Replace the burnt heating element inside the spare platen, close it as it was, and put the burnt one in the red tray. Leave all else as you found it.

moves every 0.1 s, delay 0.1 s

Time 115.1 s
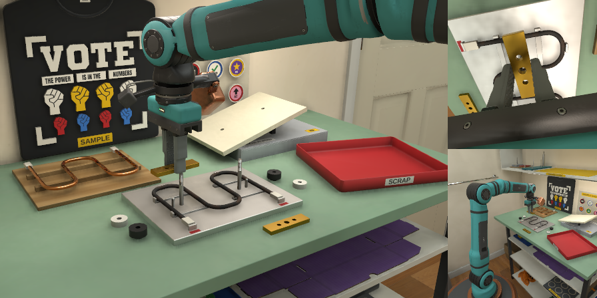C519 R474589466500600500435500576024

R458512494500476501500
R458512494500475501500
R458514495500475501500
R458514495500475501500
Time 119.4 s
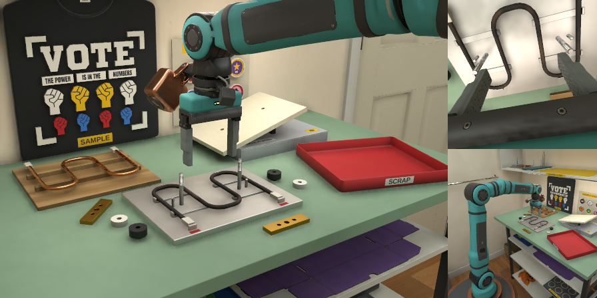C519 R494587476500600500417500444089

hold
R501516499
R501533499
R501544499
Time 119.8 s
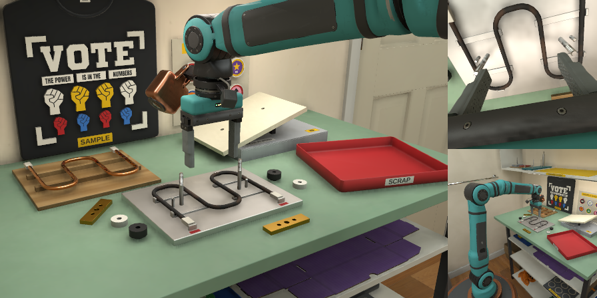C519 R494590476500600500417500444089

R501544499
R501535499
R501527499
R501516500
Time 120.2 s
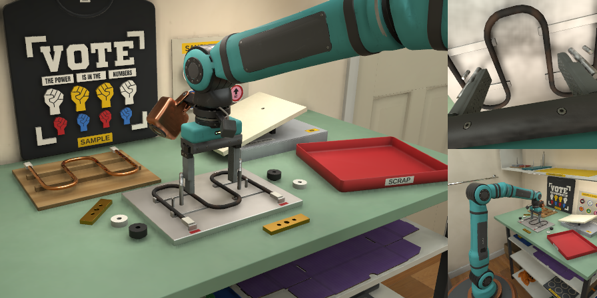C519 R494603476501600500417500444089

R500508500
R500502500
hold
R501499499500500501460
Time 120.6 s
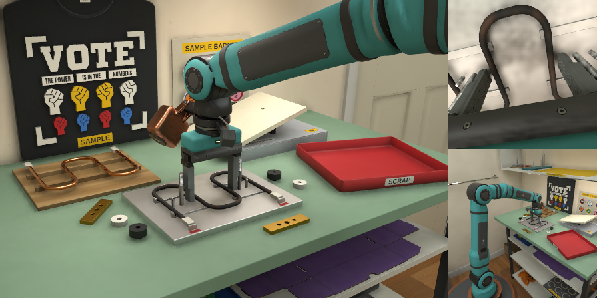C519 R494605476501600500417500444089

R501499499500500501460
R501499500500500501460
R501499500500500500490
R501499500500500500490
R501499499500500500490
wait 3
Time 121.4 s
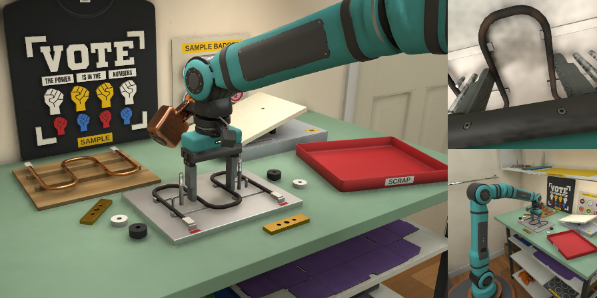C519 R494605476500600500417500444079

hold
R500499500
hold
hold
R500499500
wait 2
R500485499
R500470499
R500453499
